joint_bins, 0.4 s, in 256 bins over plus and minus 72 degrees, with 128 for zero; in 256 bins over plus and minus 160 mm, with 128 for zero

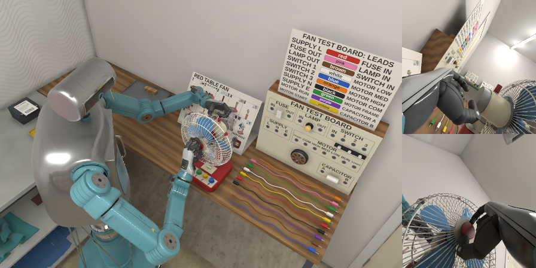R joints 52 35 -87 105 -105 -52 130, 472 15 267, 80 61 0, -15 20 97, 20, tips 17 23 106, 18 70 108, 6 45 63. L joints 46 17 -3 60 105 -73 -5, 592 156 263, -21 -97 -11, -95 23 -23, 15, tips 17 -26 106, 18 -68 108, 7 -43 74. Torso joints 347. Base. Camera 236 -894 1281, 18 68 -71, 97 -23 2

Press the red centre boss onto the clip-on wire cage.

128 128 128 128 128 128 128 12 128 128 128 128 128 128 128 128 128 145 119 124 102 125 130 118 39 128 128 128 128 128 128 128 128 128 128 128 128 128
